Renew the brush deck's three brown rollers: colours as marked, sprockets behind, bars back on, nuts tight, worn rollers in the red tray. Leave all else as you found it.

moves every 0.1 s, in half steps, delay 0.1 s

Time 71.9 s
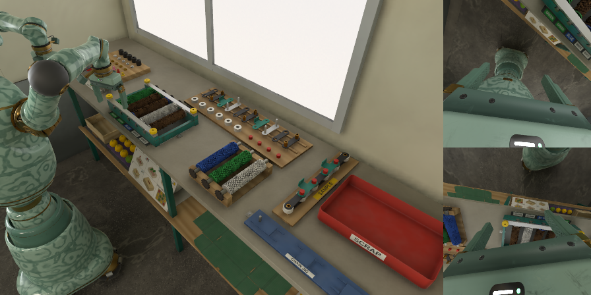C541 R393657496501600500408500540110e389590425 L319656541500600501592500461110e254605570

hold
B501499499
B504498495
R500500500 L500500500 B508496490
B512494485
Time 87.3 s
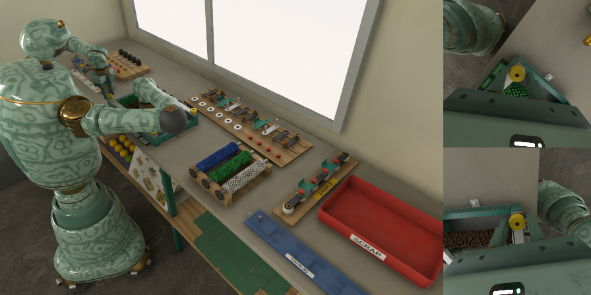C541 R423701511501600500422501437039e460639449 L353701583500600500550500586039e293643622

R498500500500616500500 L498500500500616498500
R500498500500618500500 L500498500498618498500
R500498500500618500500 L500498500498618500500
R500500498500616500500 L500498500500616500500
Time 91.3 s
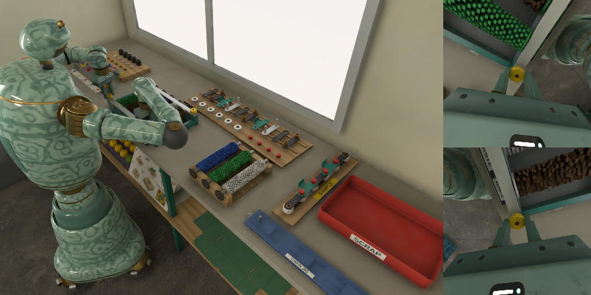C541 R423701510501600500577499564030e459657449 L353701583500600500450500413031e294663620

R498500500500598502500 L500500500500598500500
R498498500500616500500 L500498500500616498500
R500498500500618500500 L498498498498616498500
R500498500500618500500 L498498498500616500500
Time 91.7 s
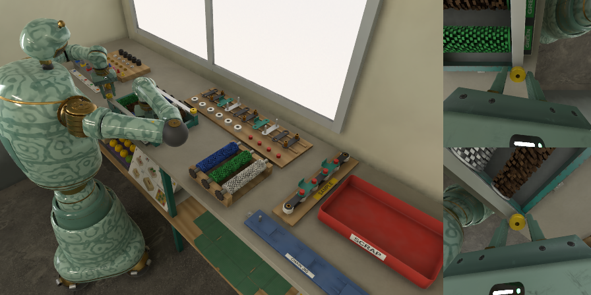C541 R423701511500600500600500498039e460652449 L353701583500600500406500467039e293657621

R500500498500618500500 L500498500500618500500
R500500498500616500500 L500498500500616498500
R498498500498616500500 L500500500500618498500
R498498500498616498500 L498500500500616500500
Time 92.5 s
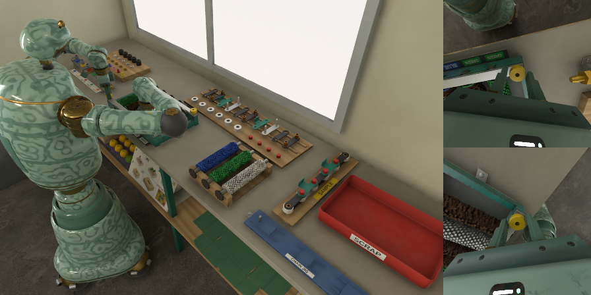C541 R423701510500600500475500403039e460642448 L353701583500600500489500599039e293646622

R500498500500618500500 L500500500500616498500
R500498500500616500500 L500500498500616498500
R500500498498618500500 L498498498500618500500
R498500498498618500500 L498498500500618500500
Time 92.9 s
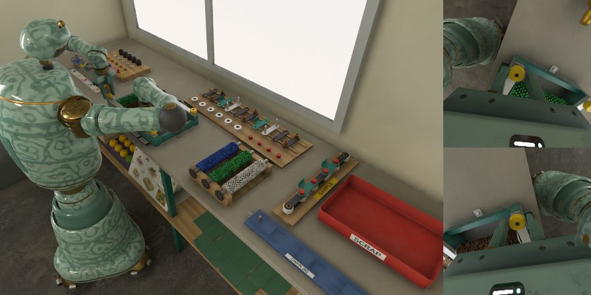C541 R423701511500600500409500458039e459637449 L353701583500600501570499571039e293642622

R498498500500618500500 L500500500498618500500
R500498500500616500500 L500500500498616500500
R500500498500618500500 L500498500500618500500e504476497
R500500498500616498500 L500498500500618498500
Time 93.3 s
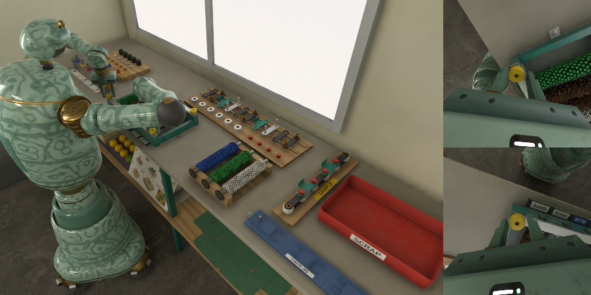C541 R423701511500600500411500545039e459632449 L353701583500600500599500489039e293638622

R500498500500618498500 L498498498498618500500
R498498500500618500500 L498500500500616500500
R500498500500606500500 L500500500500606500500
R500500498500568500500 L500498498500568500500
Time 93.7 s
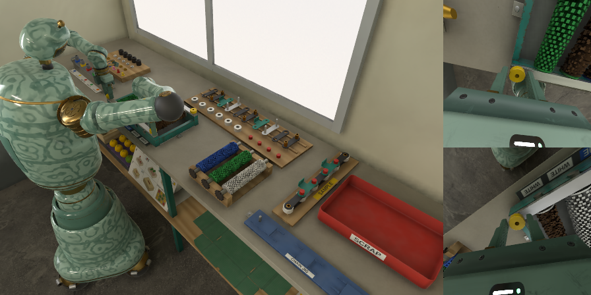C541 R423701511500600500479500598039e458627450 L353701583500600500554500416039e294634621

R500500498500516500483 L500498500500514500483
R500498500500452500500 L498498500500452500500
R498498500500402500500 L500500500500404500500
R498498498500384502500 L500498500500384500500
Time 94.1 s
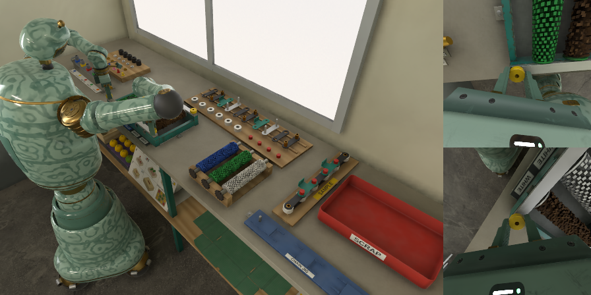C541 R423701511500600500472500596031e458629450 L353701583500600500560500420031e293635621

R498498498500384502500 L500498500500382500500e500512500
R498498498500382500500 L500498498502382500500
R500498498500380500500 L500498498502380502500
R500498498500382502500 L500498498500380502500
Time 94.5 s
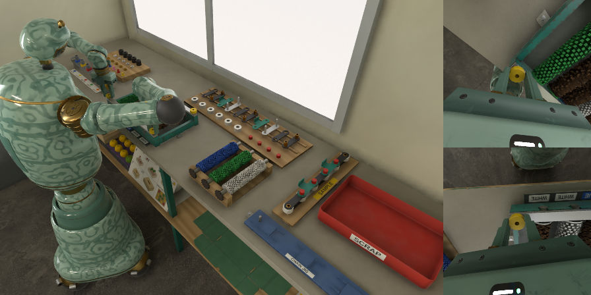C541 R423701511500600500408500538031e459634449 L353701583500600500600500497031e293639622

R500498498500384502500 L502498498500384500500
R500498498500382502500 L502498498500382500500
R500498498500382502500 L502498498500382502500
R500498498500382502500 L502500498500382502500
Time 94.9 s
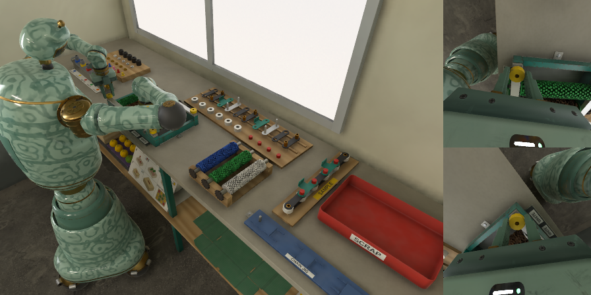C541 R423701511500600500412500452031e460639449 L353701583500600500565500576031e293643622

R500498498500380502500 L502500500500380500500
R500498498500382502500 L504500499500382500500
R500498498500384500500 L504500499500384500500
R500498498500382500500 L504500499500382500500
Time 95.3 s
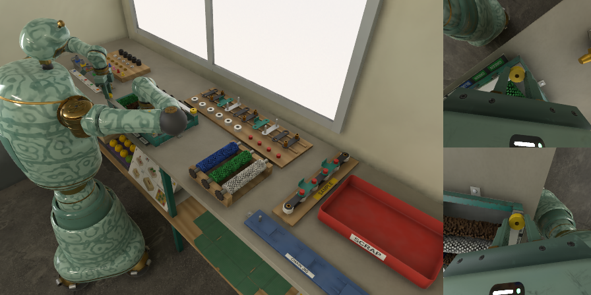C541 R423701511500600500483500401031e460644449 L353701583499600500481500598031e293648622

R500498500500382502500 L504500499502382500500
R500498500500384502500 L504500499502382500500
R500498500500384500500 L504500501502382500500
R500498500502382500500 L502500502502384502500
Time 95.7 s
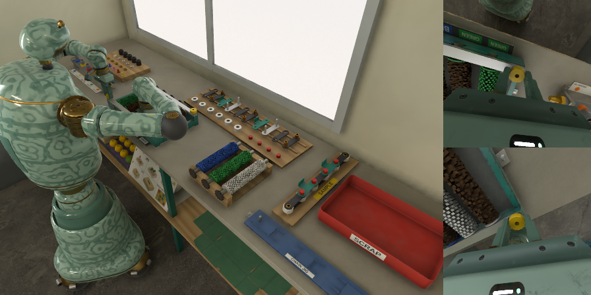C541 R423701510500600500566500425031e460649449 L353701583500600500412500547031e293654622

R500498500502380502500 L502500502502382502500
R500498500500384502500 L502500502500382502500e506518497
R500498500500384502500 L502500502500382502500
R498498500500382502500 L502498502500382502500
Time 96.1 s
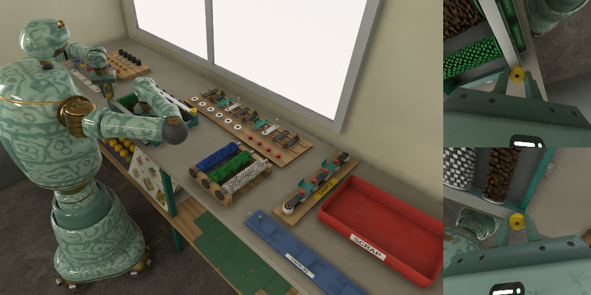C541 R423701510501600500600499505031e459654449 L353701583500600500408500460031e293658621

R498498500500394502500 L502498500500394502500
R498498500500438502500 L500500500500436502500
R498498500500480502500
L500500500500498500500
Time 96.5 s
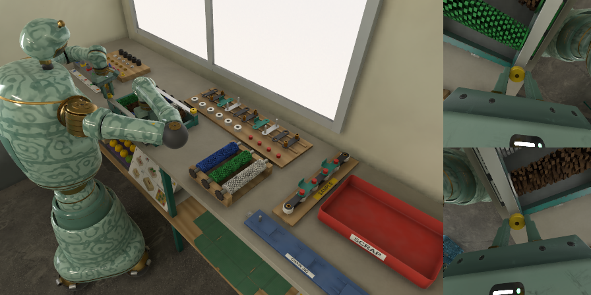C541 R423701510501600500579499561031e459657449 L353701583500600500448500414031e294662621

hold
R498498500500512502510 L500500500500512500510
R498498500500554502508 L500500500500554500508
R498500500500598500500 L500500500500596500500
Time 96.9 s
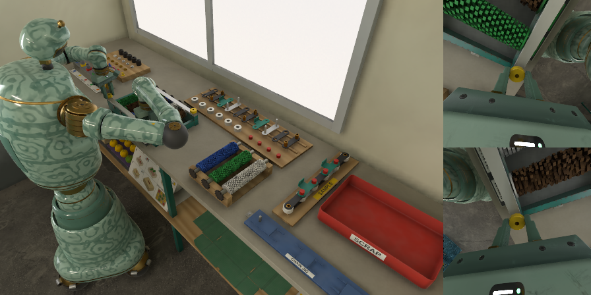C541 R423701511501600500584499554041e459656449 L353701583500600500440500420041e294661621

R500500498500614500500 L500498500500614500500
R500498498500616500500 L500498500500618498500
R500498500500618500500 L498498498498618498500
R500500500500620500500 L498498498498618500500
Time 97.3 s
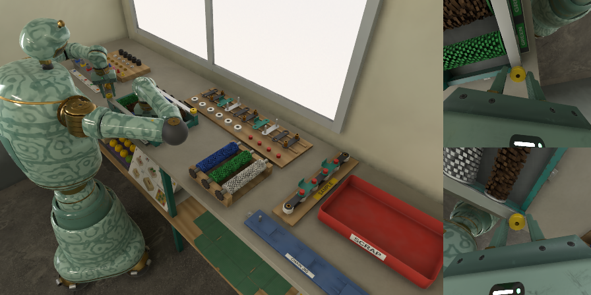C541 R423701510500600500596500472039e460650449 L353701583500600500400500493039e293655622

R500500500500616500500 L500498500500616500500
R500498498498616500500 L500500500500618498500
R498498498498618500500 L498500500500618498500
R498498500500618498500 L498498498500618500500
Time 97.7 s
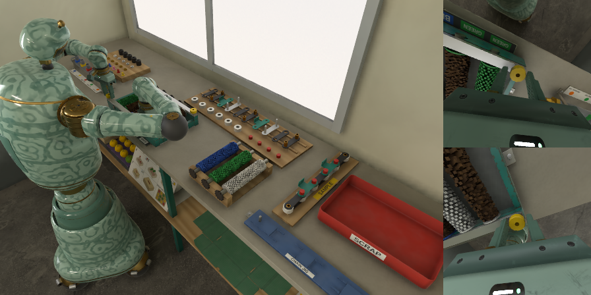C541 R423701510500600500538500408039e460645448 L353701583500600500432500573039e293649622

R500500500500618498500 L500498498500618500500
R500500498500618500500 L500498500500618498500
R500498500500618500500 L500498500498618498500
R498498500500618500500 L498498500500618500500
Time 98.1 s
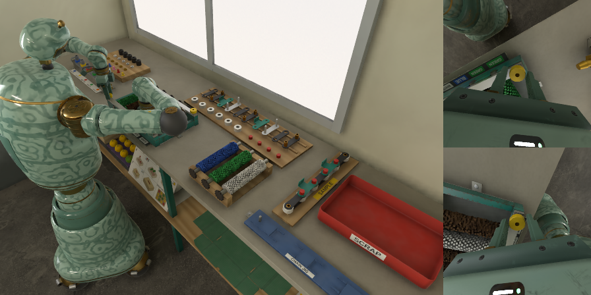C541 R423701510500600500452501413039e460641449 L353701583500600500515500599039e293645622

R500498500498618500500 L500500500500618500500
R500498498498616500500 L500500500498616500500
R500498500500618500500 L500498500498618500500
R498500500500618500500 L500498500500616498500
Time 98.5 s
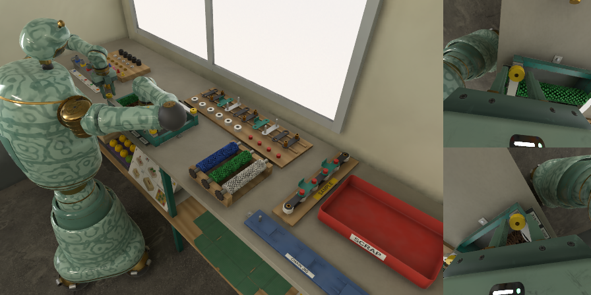C541 R423701511500600500401500483039e459636449 L353701583499600500586500550039e293640622

R500500498500618500500 L498498498500618498500
R500498498500618498500 L498500498500618500500
R500498500500618498500 L500500500500618500500
R500500500500616500500 L500498500498618500500e500474498
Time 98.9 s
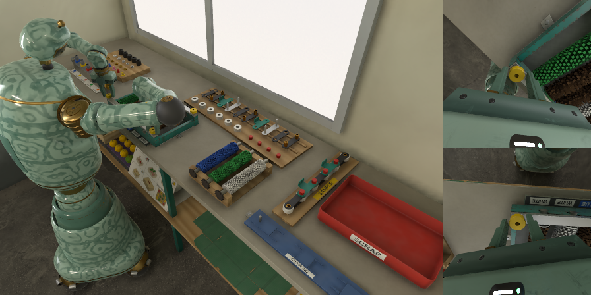C541 R423701510501600500426500567039e458631450 L353701583500600501593500464039e293637622

R500500498500618500500 L500498500498618500500
R500498498500606500500 L500498500500606500500
R498498500500566500500 L498500500500566500500
R498498500500516500483 L498500498500516500483
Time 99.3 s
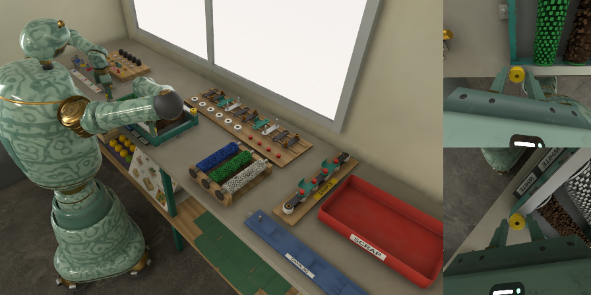C541 R423701510500600500497500600039e457626450 L353701583500600500538500407039e294632621

R500498500500452500500 L500498498500452500500
R500500500500404502500 L500498498500404500500
R500500500500386502500 L500498500500384500500
R500500498500382500500 L500498500502382500500
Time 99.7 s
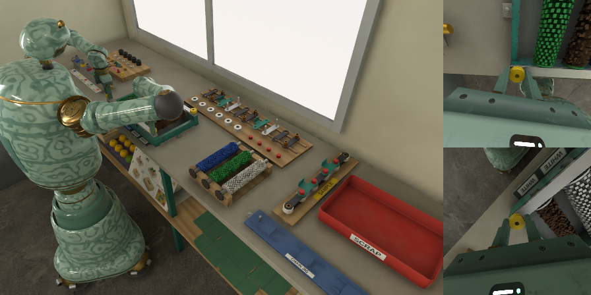C541 R423701511500600500456500590031e458630450 L353701583500600500573500432031e293635621

R500500498502380500500 L500498498502382500500
R500500498500382502500 L500498498500382500500
R500500498500382502500 L500498498500382502500
R500500498500380502500 L502498498500380502500
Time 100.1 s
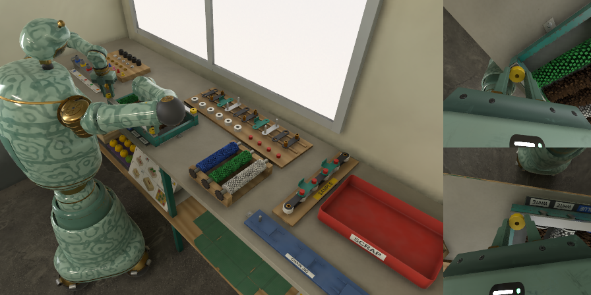C541 R423701511500600500402500521031e459635449 L353701583500600500599500515031e293640622

R500500498500382502500 L502498498500380502500
R500500498500384502500 L502498498500384500500
R500500498500382502500 L502498498500384500500e500514500
R500500498500380502500 L502498500500382500500
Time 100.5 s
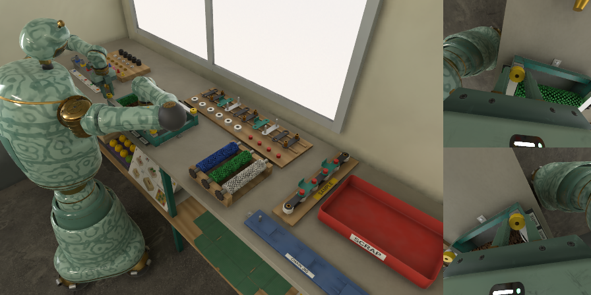C541 R423700511501600500423501437031e460640449 L353701583500600500550500586031e293644622

R500500498500382502500 L504498499500382500500
R500500498500384502500 L504498499500382500500
R500500500500382502500 L504498499500382500500
R500500500500382500500 L504498499502382500500
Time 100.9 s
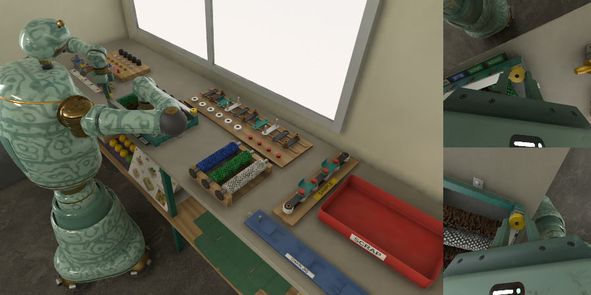C541 R423700511500600500502500400031e460645448 L353700583500600500463500593031e293649622

R500500500500384500500 L504498499502382500500
R500500500500382500500 L502498500500384500500
R500500500500382500500 L502498502500384502500
R500500500500382502500 L502498502500382502500
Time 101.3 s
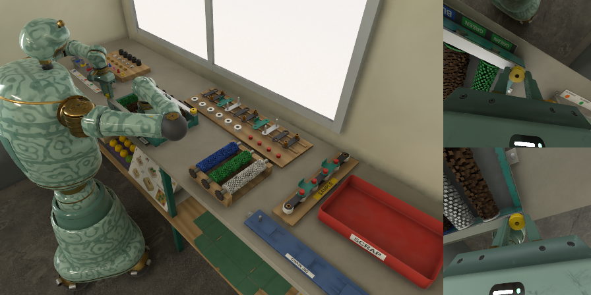C541 R423700510500600500579500439031e460650449 L353700583500600500405500530031e293654622

R500500500500384502500 L502498502502382502500
R500500500500382502500 L502498502502382502500
R498500500500382502500 L502498500500382502500
R498500500500392502500 L502498500500392502500
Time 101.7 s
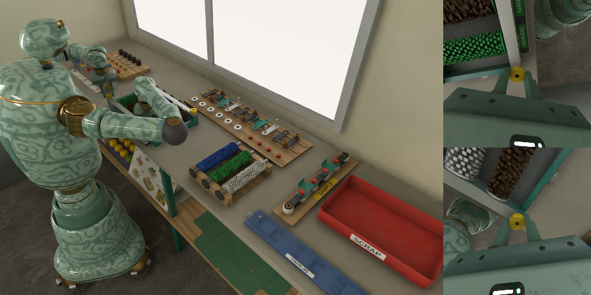C541 R423700510501600500597499523031e459655449 L353700583500600500417500444031e294660621

R498500500500436502500 L500498500500436500500
hold
R498500500500498502500
L500498500500500500500
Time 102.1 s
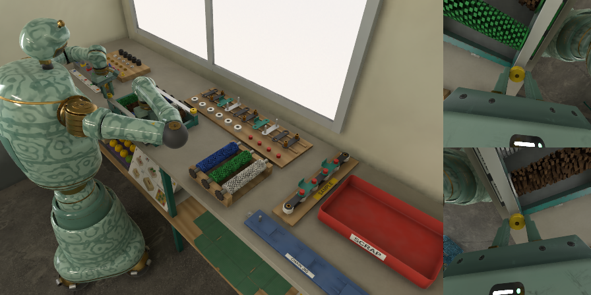C541 R423700510501600500581499559031e459657449 L353700583500600500445500416031e294662620

hold
R498500500500512502510 L500498500500512500510
R498500500500554502508 L500498500500554500508
R500500500500598500500 L500500500500596500500
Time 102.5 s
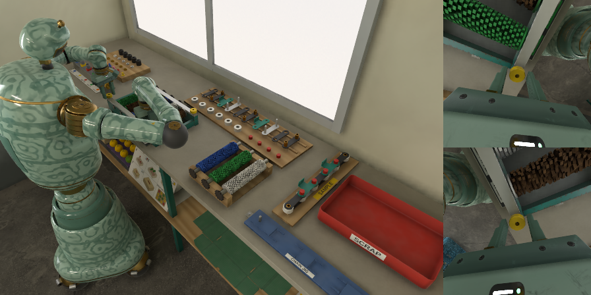C541 R423700511500600500590500544039e459656449 L353700583500600500431500428039e294661621

R500498498500614500500 L500500500500614500500
R500498498500616500500 L500498498498616500500
R500498500498616500500 L498498498498616498500
R500498500498618500500 L498498500500618498500
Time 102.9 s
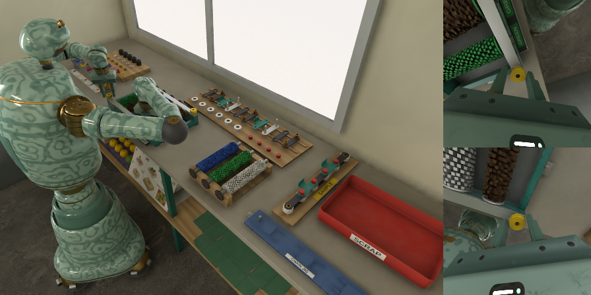C541 R423700511500600500591500458039e460650449 L353700583500600500400500507039e293655622

R498498500500618498500 L498498500500618498500
R500500498500616498500 L500500498500616500500
R500500498500618500500 L500500500500618500500
R500498500500616500500 L500498500500618498500
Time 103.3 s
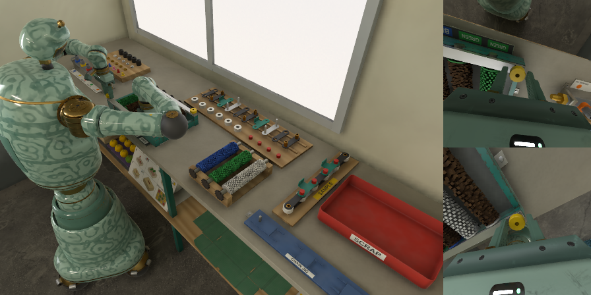C541 R423701510500600500523500403039e460645448 L353700583500600500444499583039e293649622

R498498500500616500500 L500498500500616498500
R498498500500618500500 L498498500500616500500
R500498498498618500500 L500498500498616500500
R500500498498616500500 L500498498498616500500
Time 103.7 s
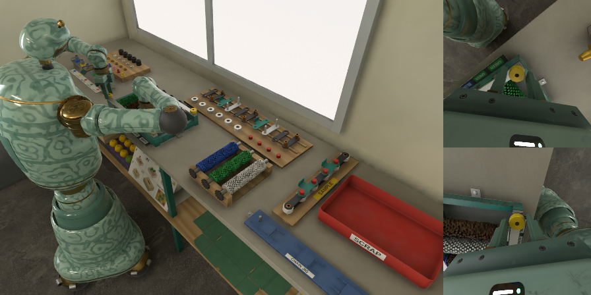C541 R423700510500600500439500421039e460640448 L353700583500600500529500596039e293645622

R500500500500616498500 L500500498500618498500
R500498500500616498500 L500500500500618498500e502474498
R498498500500616500500 L498498500500616500500
R500498500500618500500 L498498500500616500500
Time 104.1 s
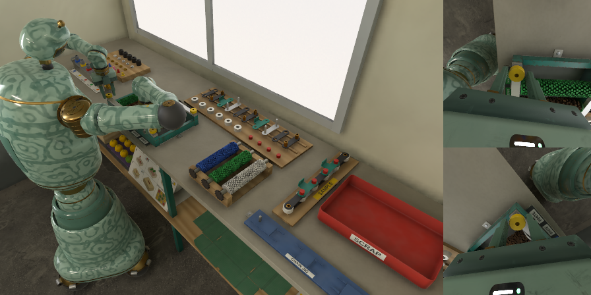C541 R423700511500600500400500498039e459635449 L353700583500600501593500537039e293639622

R500498500500618500500 L500500500498616500500
R500498498500618500500 L500500500498618500500
R500500498500616500500 L500498498500618500500
R498500500500616500500 L500498498500616498500
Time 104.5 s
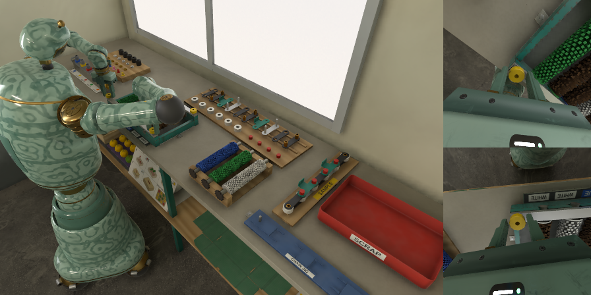C541 R423700510500600500436500577039e458630449 L353700583500600500587500450039e293636621

R498498500500618500500 L498498500500616500500
R500498500500608500500 L498498500500608500500
R500498498500568500500 L500500500500568500500
R500498498500516500483 L500500500500516500483
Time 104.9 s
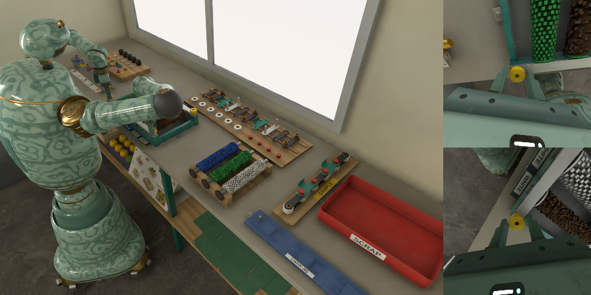C541 R423700511500600500504500600039e457626450 L353700583500600500532500405039e293633621

R498500500500452500500 L498500500500452500500
R498500500500404500500 L498498498500404500500
R500500500500386500500 L498498498500386500500e496514503
R500498498500382500500 L500498498500382500500
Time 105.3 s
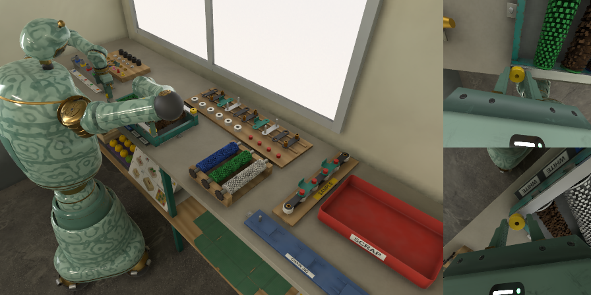C541 R423700511500600500449500586039e458629450 L353700583500600500578500438030e293635621

R500498498500382500500 L500498498500382500500
R500498498500384500500 L500498498500382500500
R500498498500382502500 L500498498500380502500
R500498498500382502500 L502498498500382502500
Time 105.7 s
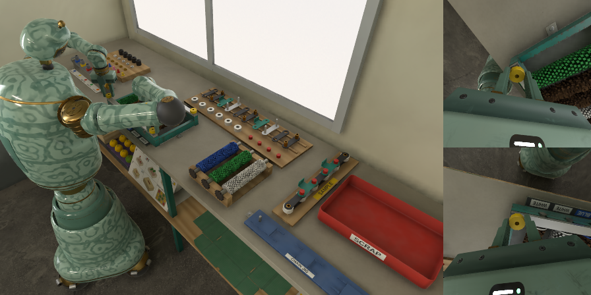C541 R423700511500600500401500513031e459635449 L353700583500600500597500523030e293639622

R500498498500382500500 L502498498500382500500
R500498498500380502500 L502498498500382500500
R500498498500382502500 L502498498500384500500
R500498498500384502500 L504498497500384500500e502514500
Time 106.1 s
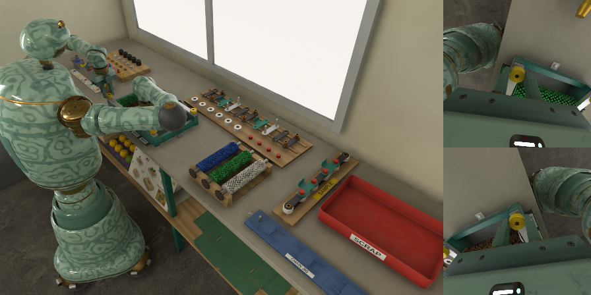C541 R423700511501600500428500431031e460640449 L353700583500600500543500590030e292644622

R500498498500382502500 L504498499500382500500
R500498498500382502500 L504498499500382500500
R500498498500382502500 L504498499500380500500
R500498500500382500500 L504498499502382500500
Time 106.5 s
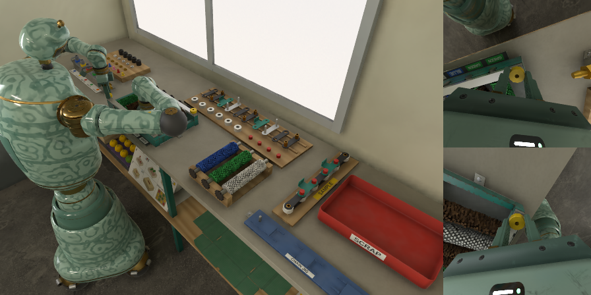C541 R423700511500600500508500400031e460644449 L353700583500600500457500590030e292648622

R500498500500380500500 L504498501502382500500
R500498500500384502500 L504498501502384502500
R500498500500384502500 L504498501502382502500
R500498500500384502500 L502498502500382502500
